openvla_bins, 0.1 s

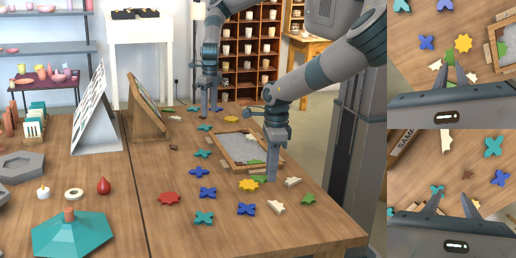R 67 -77 1749, 0 92 39, 57 -32 75, 61. L 233 139 1221, -1 92 39, 0 -39 92, 23. Base. Camera 683, 1 -92 -40

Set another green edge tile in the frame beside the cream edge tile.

110 122 142 130 153 139 121 129 119 149 128 152 139 1 128 128 128
